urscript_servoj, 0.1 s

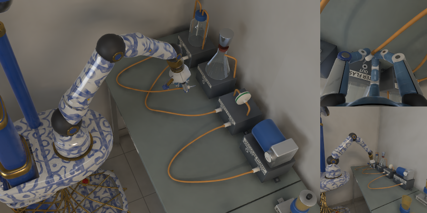R joints -10 31 2 99 -10 34 -66, 596 84 71, 28 -3 -96, 10 99 0, 7, tips 0 -17 146, 6 6 142, -5 8 143. Torso joints 516. Base. Camera 15 -831 1440, 26 51 -82, 91 -40 4
servoj([-0.1679, 0.5443, 0.0319, 1.7332, -0.1703, 0.6000, -1.1487])
rq_move(242)
set_thumb([0.000, -0.017, 0.146])
set_index([0.006, 0.006, 0.142])
set_middle([-0.005, 0.008, 0.143])
set_torso([0.516])
set_base([0.000, 0.000, 0.0000])

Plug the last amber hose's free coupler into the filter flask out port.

servoj([-0.1201, 0.5860, 0.0881, 1.6733, -0.1855, 0.6129, -1.2893])
rq_move(247)
set_thumb([0.000, 0.005, 0.134])
set_index([-0.011, -0.007, 0.129])
set_middle([0.012, -0.007, 0.128])
set_base([0.000, 0.000, 0.0001])
